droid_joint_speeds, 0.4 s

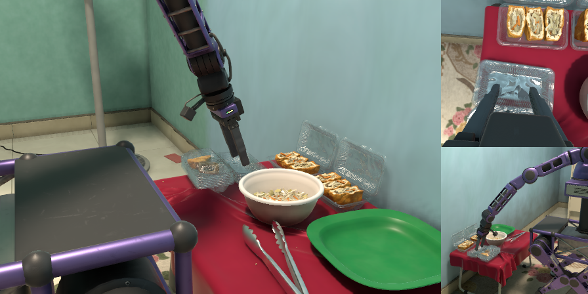R joints -29 107 15 33 -49 30 64, 589 325 59, 32 -1 -95, -2 -100 1, 51. Torso joints 5. Camera 161 -570 434, 37 87 -33, 92 -39 -1

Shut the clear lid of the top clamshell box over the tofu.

[-0.02, 0.13, 0.05, -0.20, 0.03, 0.05, -0.10, 0.37, 0.000]
